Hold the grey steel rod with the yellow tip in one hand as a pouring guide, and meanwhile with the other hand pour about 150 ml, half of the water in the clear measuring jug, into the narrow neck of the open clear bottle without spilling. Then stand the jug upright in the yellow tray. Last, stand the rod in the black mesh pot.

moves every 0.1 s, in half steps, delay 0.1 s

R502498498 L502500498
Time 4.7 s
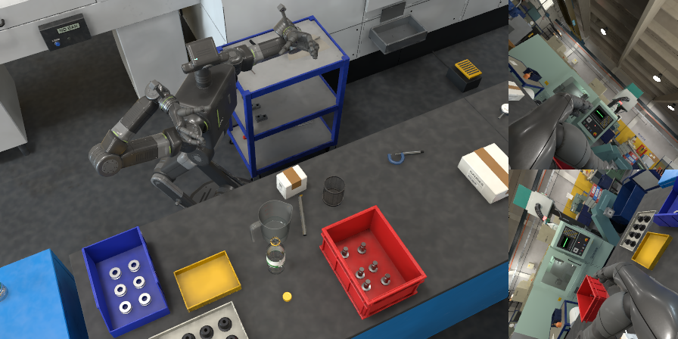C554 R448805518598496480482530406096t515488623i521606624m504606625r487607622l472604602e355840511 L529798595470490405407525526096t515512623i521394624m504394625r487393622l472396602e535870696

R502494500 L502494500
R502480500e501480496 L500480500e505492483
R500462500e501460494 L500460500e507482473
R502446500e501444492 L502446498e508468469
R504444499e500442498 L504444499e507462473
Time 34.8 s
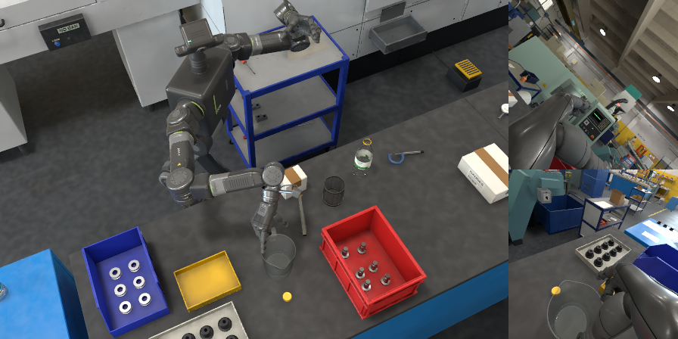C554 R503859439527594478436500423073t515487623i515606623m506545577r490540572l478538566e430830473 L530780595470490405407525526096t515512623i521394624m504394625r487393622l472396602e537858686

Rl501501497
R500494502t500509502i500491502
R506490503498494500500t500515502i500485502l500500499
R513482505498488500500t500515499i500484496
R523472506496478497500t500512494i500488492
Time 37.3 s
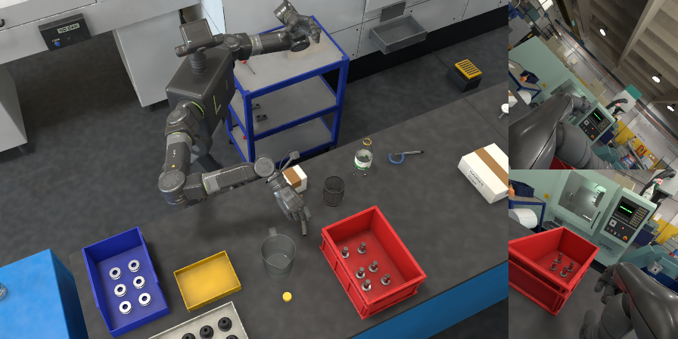C554 R528858460530595493552477418018t517524606i517570608m506544575r490540566l479539560e423832472 L530779595470490405407525526096t515512623i521394624m504394625r487393622l472396602e537858686

R516518533490462508500
R514524535490462510500
R509530538492464511500
R507540542492464513500e502500500
R502546543494464513500
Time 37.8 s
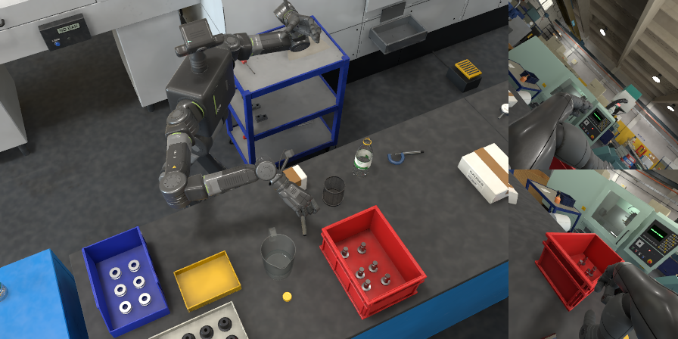C554 R532864468524597494577477441018t517524606i517570608m506544575r490540566l479539560e423834472 L530780595470490405407525526096t515512623i521394624m504394625r487393622l472396602e537858686

R500552547493464515500
R498554546495464515500
R500554547493464515500
R500554547493464515500
R499554549493464517500
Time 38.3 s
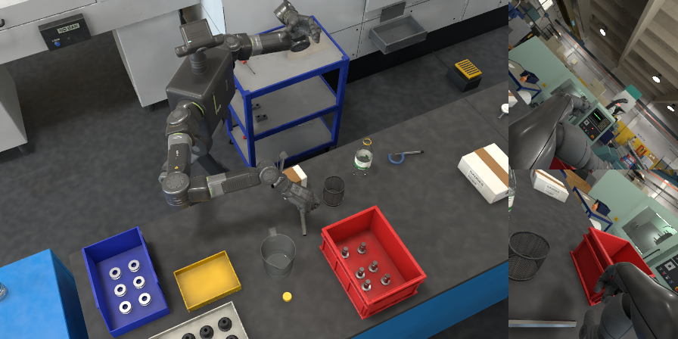C554 R532877478514599494594485468018t517524606i517570608m506544575r490540566l479539560e425835472 L530779595470490405407525526096t515512623i521394624m504394625r487393622l472396602e537858686

R500554547495464517500
R500552545495464515500
R498548542495468513500
R498536532496476509500
R498524524497484506500
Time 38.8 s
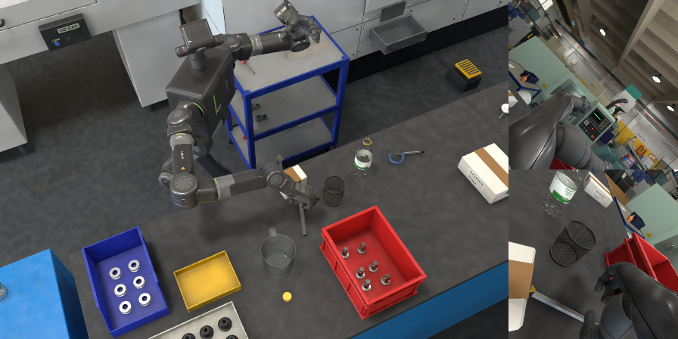C554 R532889488503600491600496495018t517524606i517570608m506544575r490540566l479539560e430837472 L530780595470490405407525526096t515512623i521394624m504394625r487393622l472396602e537858686

R498510512497492504500
hold
hold
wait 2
R500504502
R500514502
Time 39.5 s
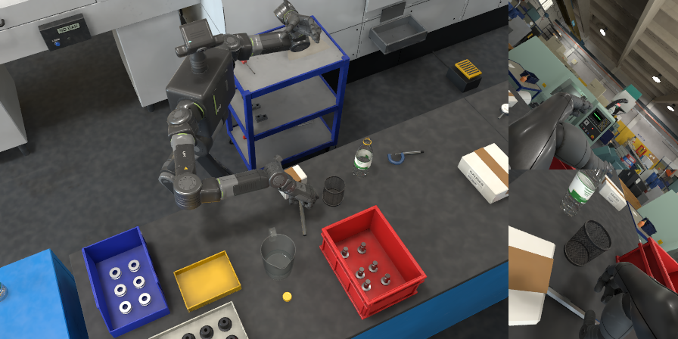C554 R531894492500599489600500505018t517524606i517570608m506544575r490540566l479539560e432837473 L530780595470490405407525526096t515512623i521394624m504394625r487393622l472396602e537858686

R498528502
R498538502e504504501
R498540502
R498538502
R498532502
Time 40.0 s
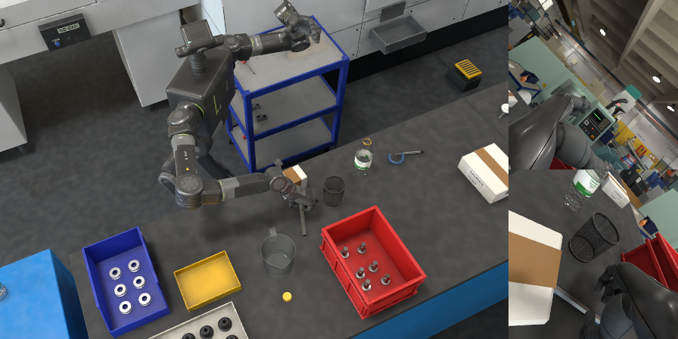C554 R531901492500599489600501505018t517524606i517570608m506544575r490540566l479539560e433838473 L530780595470490405407525526096t515512623i521394624m504394625r487393622l472396602e537858685

R498530502
R500522500
R498514502
hold
R498500502
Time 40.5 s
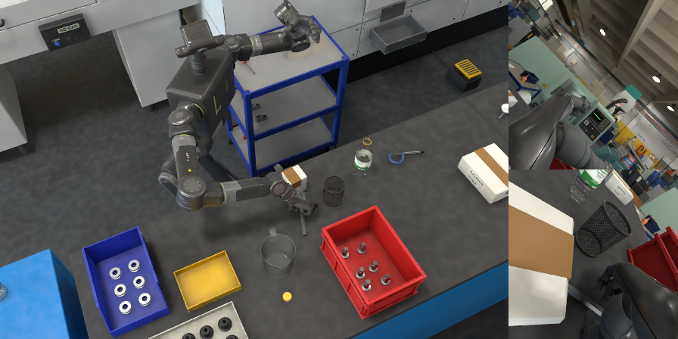C554 R531908491500599489600501505018t517524606i517570608m506544575r490540566l479539560e434841473 L530780595470490405407525526096t515512623i521394624m504394625r487393622l472396602e537858685

hold
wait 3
R498502502
R498506502
R498508502
R500508502
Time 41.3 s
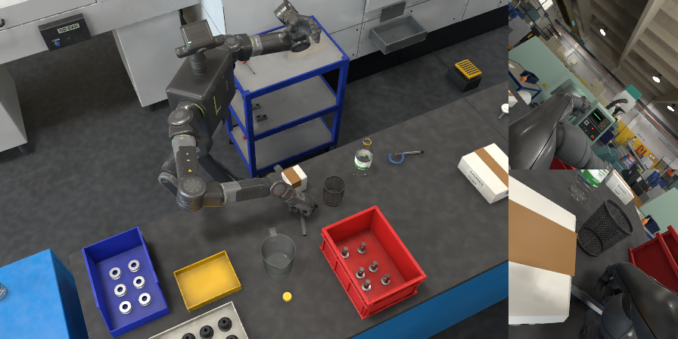C554 R531909491500599489600500505018t517524606i517570608m506544575r490540566l479539560e434841473 L530780595470490405407525526096t515512623i521394624m504394625r487393622l472396602e537858685

R500508502
R498508502
R498506502
R498508502
R498496502
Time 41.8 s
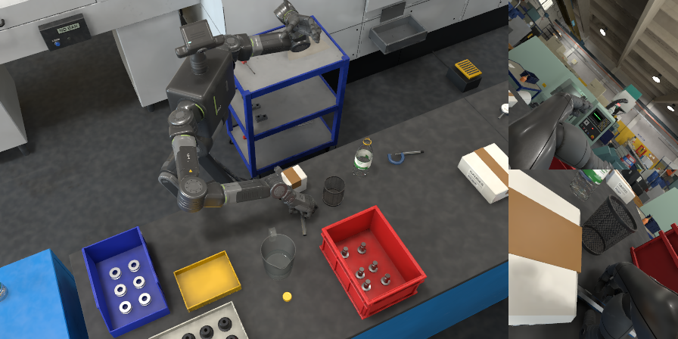C554 R532911491500599489600500505018t517524606i517570607m506544575r490540566l479539560e435842473 L530780595470490405407525526096t515512623i521394624m504394625r487393622l472396602e537858685

hold
R498496502
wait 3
Rt500503500i500497500
Rt500505500i500495500
Ri500495500
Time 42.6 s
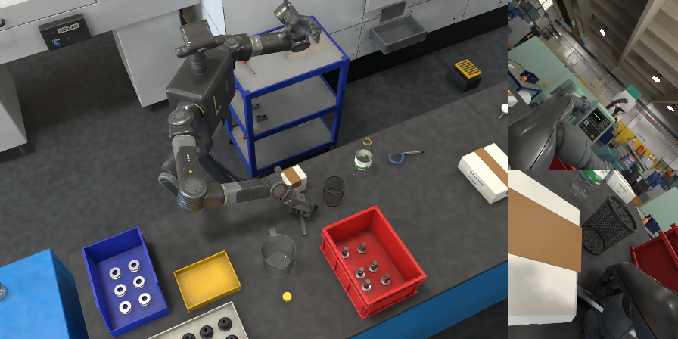C554 R531911491500599489600500505017t517524606i517570608m506544575r490540566l479539560e435842473 L530780595470490405407525526096t515512623i521394624m504394625r487393622l472396602e537858685

Ri500495500
Ri500495500
Rt500502500i500495500
Rt500503500i500495500
Rt500504500i500495500
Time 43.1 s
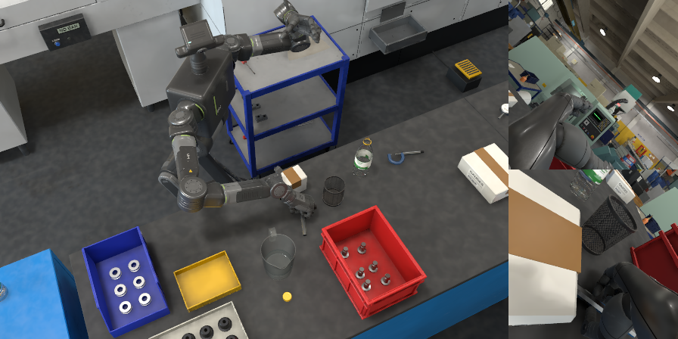C554 R531911491500599489600500505008t517529606i518562608m506544575r490540566l479539560e435842473 L530780595470490405407525526096t515512623i521394624m504394625r487393622l472396602e537858685

Rt501500500i500495500
Rt500499500i500499500
Rt501509495i502491494m500500498r500500498l500500499
Rt502519490i504484489m500500497r500500497l500500497
Rt503523486i505480485m500500497r500500497l501500497
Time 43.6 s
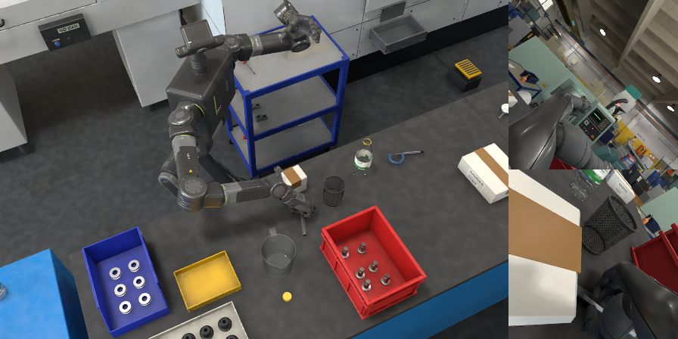C554 R531911491500599489600501505003t518532606i519557607m506544573r490540565l479539559e435842473 L530780595470490405407525526096t515512623i521394624m504394625r487393622l472396602e537858685

Rt503521488m500500497r500500497l501501497
Rt503522488i505479485m500500497r500500497
Rm500500497r500500497l500500498
Rm500500497r500500497l500500498
hold
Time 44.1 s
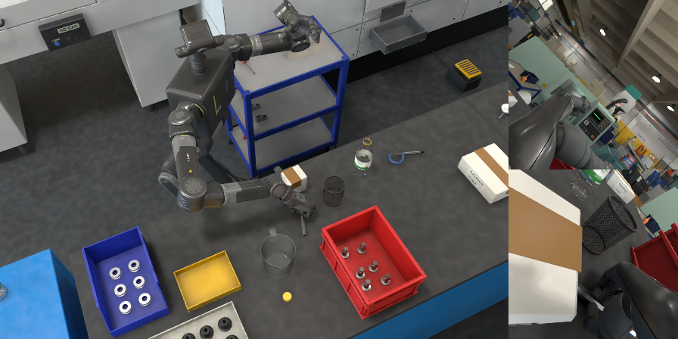C554 R531911491500599489600500505001t518535605i518557608m506544568r490540560l479540555e435842473 L530780595470490405407525526096t515512623i521394624m504394625r487393622l472396602e537858685

R500490502i505478484m500500497r500501497l500501498
R500476502
R500452500m500500497l500501498
R500430498m500501498r499501499
R500414500
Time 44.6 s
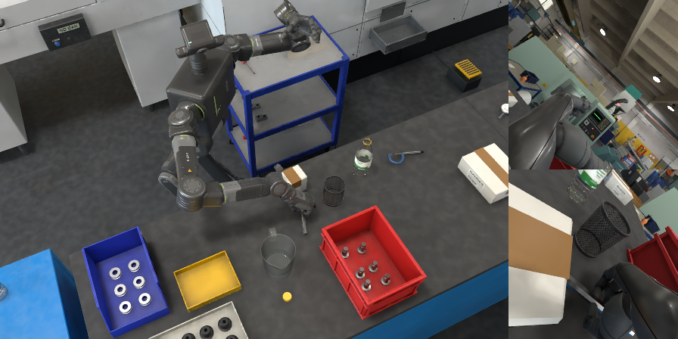C554 R532906491500599489600500505001t518535605i519557608m506544564r490541557l478541552e434841473 L530780595470490405407525526096t515512623i521394624m504394625r487393622l472396602e537858685

R504402503500502500500
R510400514500506500500m500501499r500502499l500501499
R519402528500512500500e523460508
R528418546500520500500e544458514
R536436559500528500500e561456521
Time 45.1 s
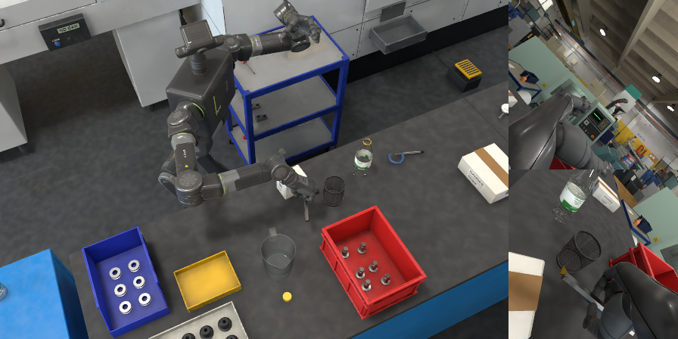C554 R534884494500599490600500500002t518535605i519557608m506545563r490543556l478542550e434834473 L530779595470490405407525526096t515512623i521394624m504394625r487393622l472396602e537858685

R542460573500534500500
R547478578498536500500
R548490580498538500500
R550494580498540500500
R549498578500540500500
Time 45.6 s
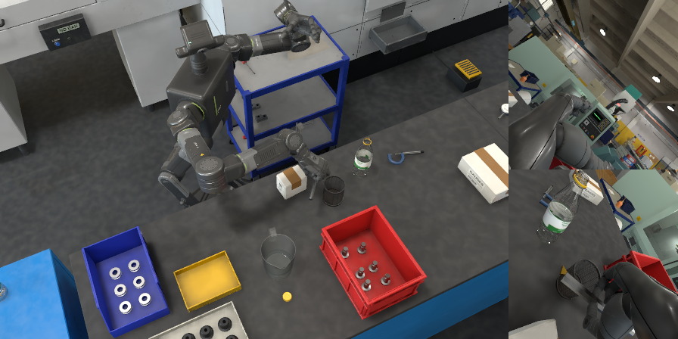C554 R545877511497599490596500471002t518535605i519557608m506546563r490543556l478542550e453825481 L530780595470490405407525526096t515512623i521394624m504394625r487393622l472396602e537858685

R549496578500540500500
R549498578500540500500
R546498580500540500500
R545508575498538500500
R540522570498534500500
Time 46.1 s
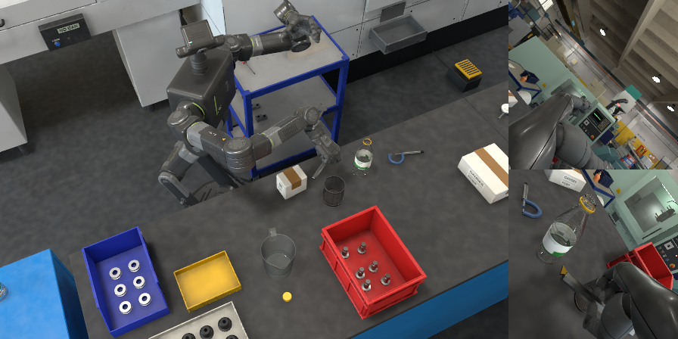C554 R557878530493599492580501441002t518535605i519557608m506546563r490543556l478542550e476822497 L530780595470490405407525526096t515512623i521394624m504394625r487393622l472396602e537858685

R533548561500530500500
R525572551500526500500
R519584538500520500500
R513588529500514498500i505477483
R507582518500508498500
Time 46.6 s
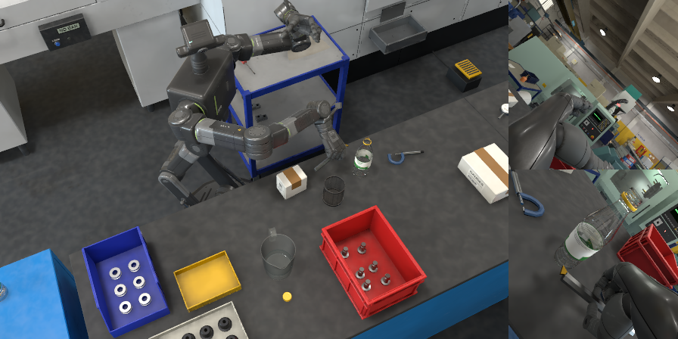C554 R565893544491599493565501424002t518535605i519557608m506546563r490543556l478542550e491828515 L531780595470490405407525526096t515512623i521394624m504394625r487393622l472396602e537858685

R501576508
R499560504500502500500
R498546500
R498528502
R496514499
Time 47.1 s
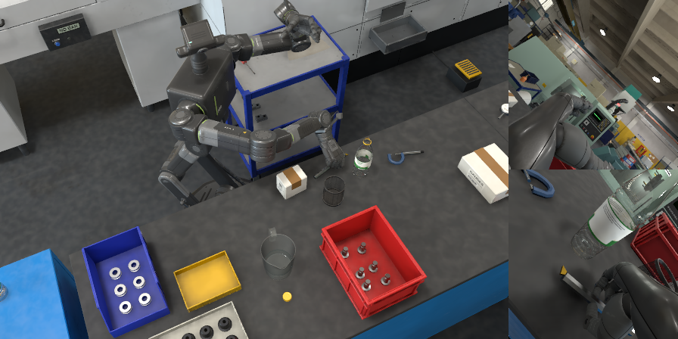C554 R566910546491599494563501422002t518535605i519557608m506546563r490543556l478542550e495838519 L530780595470490405407525526096t515512623i521394624m504394625r487393622l472396602e537858685

R496504499
hold
Rt502520488i505477482
hold
hold
hold
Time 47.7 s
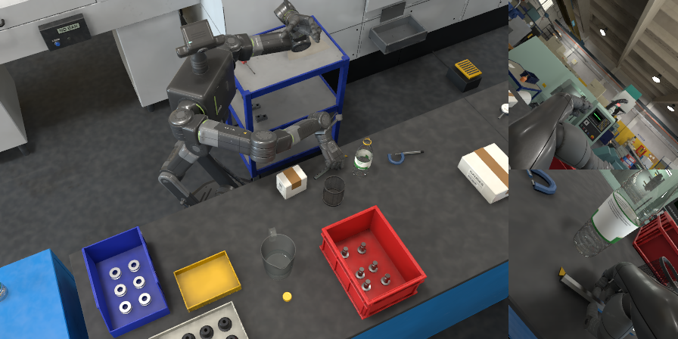C554 R566911546491599494563501422002t517535605i519557608m506546563r490543556l478542550e495840520 L530780595470490405407525526096t515512623i521394624m504394625r487393622l472396602e537858685

hold
R497498495
hold
R497498495
R496498497
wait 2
Rt502512494i503486491
Rt500501500i500498500
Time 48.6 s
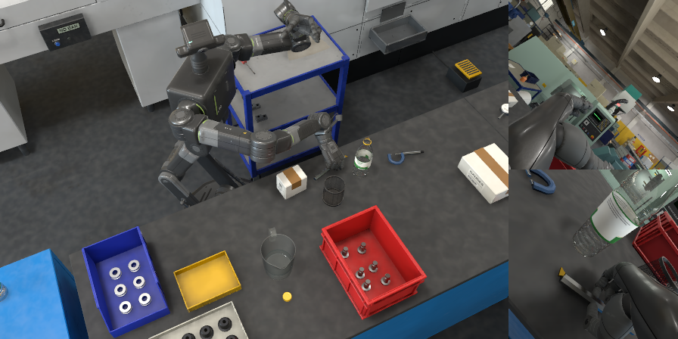C554 R566911545491599494563500422002t517535605i519557608m506546563r490543556l478542550e495840519 L530780595470490405407525526096t515512623i521394624m504394625r487393622l472396602e537858685

Rt500499500i501500500
R496500497t500498500i500501500
Rt500498500i500501499
Rt500497500i500502499
Rt499492499i499510499m500499504r500499502l500499501
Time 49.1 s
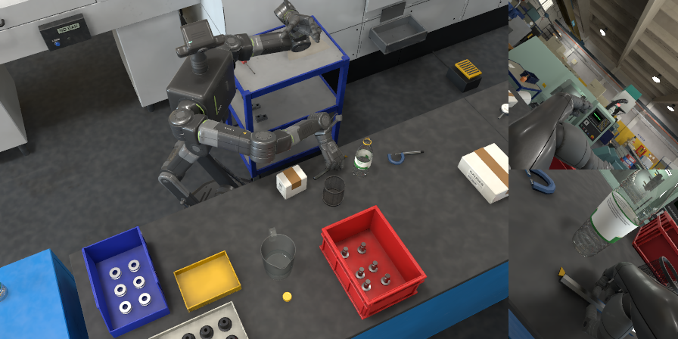C554 R566911545491599494563500422006t518531606i518559608m506546563r490543556l478542550e495840519 L530780595470490405407525526096t515512623i521394624m504394625r487393622l472396602e537858685

Rt499489499i498514500m500499506r500498506l501498505
Rt499493500i498513499m500500506r500499504l500498504
Rt500499501i498509500m500500506r500497504l501499505
R498492500m500499505r500498504l500500503
R498478500i500497501m500499504l500500503
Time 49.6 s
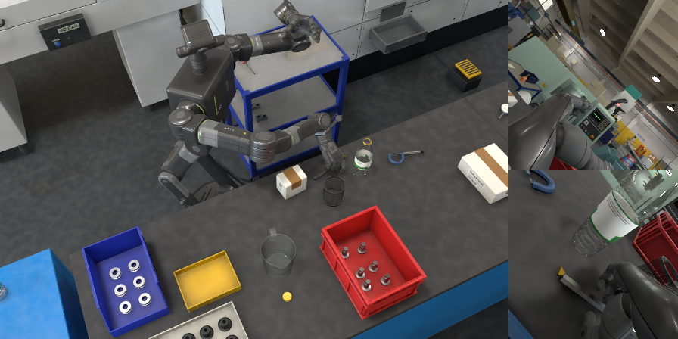C554 R565911545491599494563500422023t517522606i516576607m506544571r490540562l478540556e495840519 L530780595470490405407525526096t515512623i521394624m504394625r487393622l472396602e537858685

R496456499r500500502l500500502
R494430497i501495500r500500502
R489410494l501500501
R482394489r500501501
R473390483l501499501
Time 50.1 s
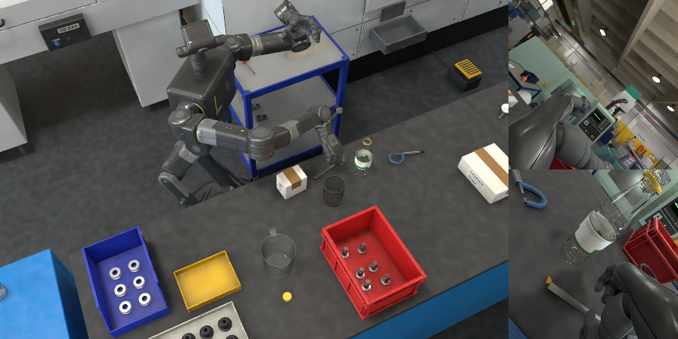C554 R565897545492599494563500422019t517523607i517571607m506544574r490540565l479540559e493833517 L530780595470490405407525526096t515512623i521394624m504394625r487393622l472396602e537858685

R467390480
R469406478
R477428483
R483456491
hold
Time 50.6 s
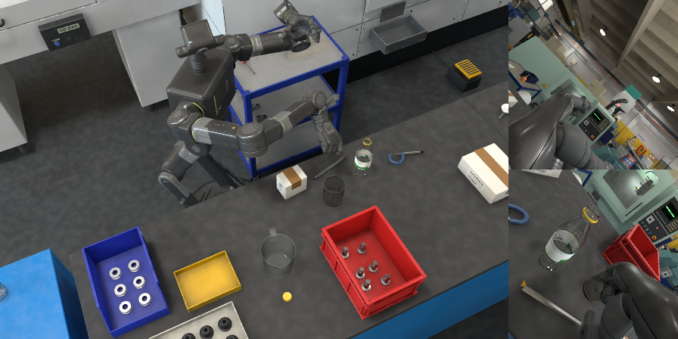C554 R559875540492599494563500422019t517523607i517571607m506544574r490540566l479539560e487820512 L530780595470490405407525526096t515512623i521394624m504394625r487393622l472396602e537858685

R496492497
hold
hold
hold
Rt500497504i499506504m500501504r500500501
Rt501482513i499524508m499508519r499500512l500500502
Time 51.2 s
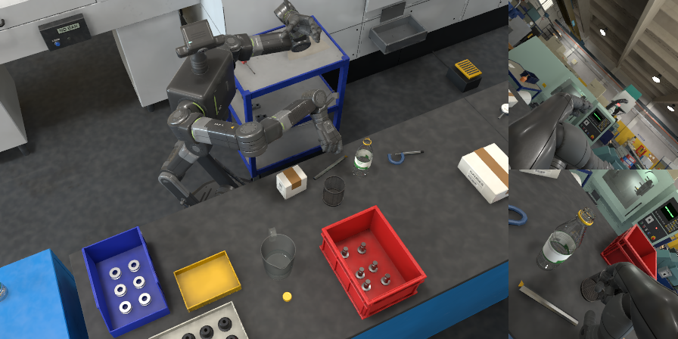C554 R558874540491599494563501422019t517523607i517571608m506544574r490540566l479539560e486819511 L530780595470490405407525526096t515512623i521394624m504394625r487393622l472396602e537858685

Rt500463513i501543505m497540539r497520539l499505526
Rt497451498i504547496m496573532r495561546l495535545
Rt496460488i505532491m499568513r497586522l489575527
Rt497478486i503515493m502545494r500566498l491577496
Rt500492492m502520492r502526492l496545482
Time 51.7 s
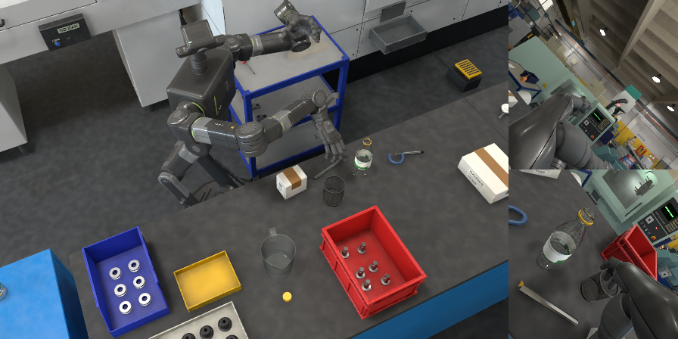C554 R558874540491599494563501422096t514468611i520627609m503617614r486613614l470595604e486819511 L530780595470490405407525526096t515512623i521394624m504394625r487393622l472396602e537858685

R496498499m501509496r501510494l501514488
Rl501506493
Li499500500m500505500r500501500
Li497500500m500529496r500518501l500505503
Li496500500m501553477r501547490l503533506
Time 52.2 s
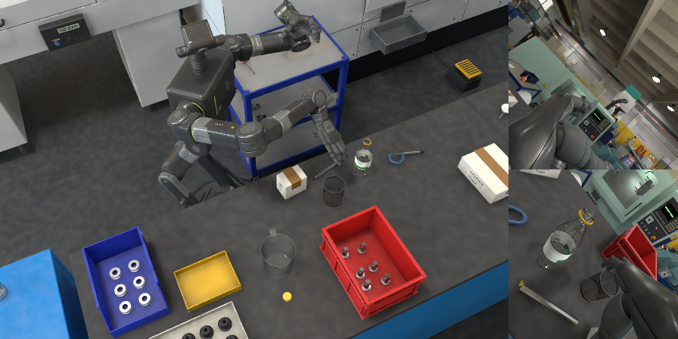C554 R558874540491599494563500422096t515464606i521629607m504630608r487631604l470624585e486819511 L530780595470490405407525526096t515512623i520394624m504398625r487395622l472396602e537858685

Li496500500m502551460r502561461l507560489
Li497500500m502529457r502542450l507555459
Lm501509473r501515459l502527455
Lm500501490r501502482l501504474
Lm500500497l500499491
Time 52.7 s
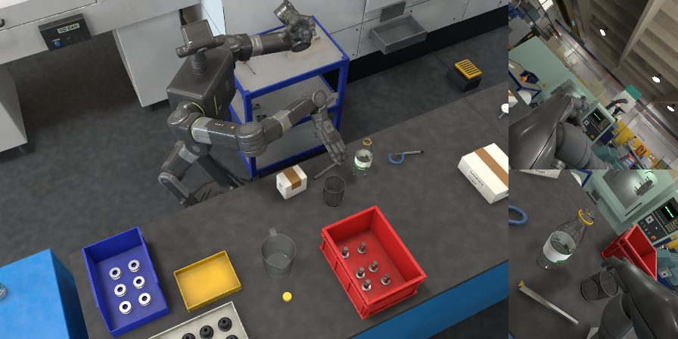C554 R558874540491599494563500422096t515464606i521629607m504630608r487631604l469625584e486819511 L530780595470490405407525526071t515512623i515396624m506456576r490459569l478462566e537858685

R496498497 L496500497t500498501i500502501r500500498l501499496
R495494485500502498500 L499508494504502499500t500493501i500507501r500500499
R492490466502502498500 L501522486507502497500t500488501i500512501
R487482437507504497500 L505546472514504492500t500487501i500513497
R484476410509504496500 L509566461520508491500i500511491
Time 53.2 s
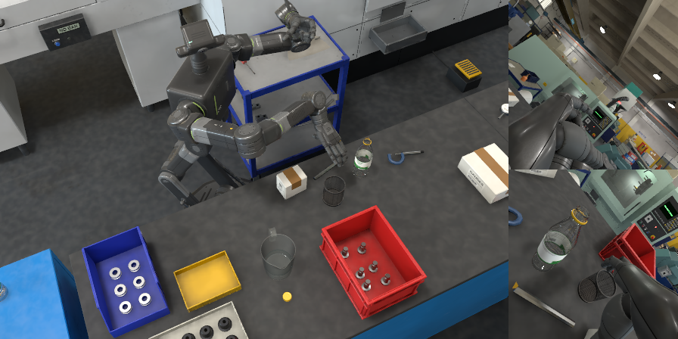C554 R558873536492600495562501422096t515464606i521629607m504630608r487631604l469625584e485819509 L531783594469493405407525528058t515504624i515407626m506456575r490460566l479461560e537859686

R480470390509506494500 L512580455526510491500i500512484
R479468382511506494500 L515586454528510489500t500499497i501510486
R475466383511506494500 L513590454529510487500t500495493i501510492
R471468383512506492500e429500442 L515592452529510487500t500489485i500503498
R464470386512506490500 L515590452527510489500t500489484i500504499
